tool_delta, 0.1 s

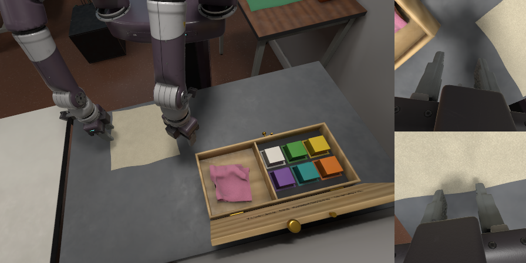R -410 637 347, 0 100 0, 19 0 -98, 42. L -99 575 282, 0 100 -1, -80 0 59, 44. Base. Camera 1475, -9 88 46, 99 10 0

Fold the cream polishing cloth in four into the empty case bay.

R500499509500500500500 L491528504500499517500 B500500500
